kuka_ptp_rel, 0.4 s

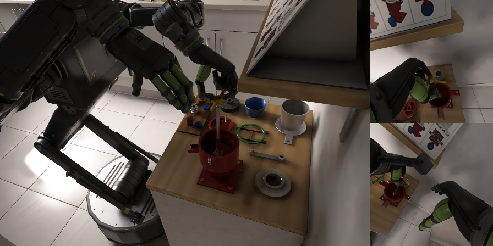R joints 116 54 -75 105 -95 97 -130, 467 -241 393, 0 0 -100, 100 0 0, 96, tips 15 -12 123, 21 106 124, 4 106 125, -13 107 122, -28 104 102. L joints 95 1 -72 81 52 -93 99, 547 -117 298, 12 -36 -93, -95 -32 0, 10, tips 18 -28 107, 18 -62 108, 6 -44 68, -10 -42 60, -21 -41 55. Torso joints 342. Base. Camera 687 -588 686, -34 66 -68, 92 37 -10

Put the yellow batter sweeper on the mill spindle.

L: PTP_REL {A1 -2.38, A2 0.77, A3 0.10, A4 0.54, A5 0.26, A6 0.74, A7 0.39}
L: GRIP(6.3)
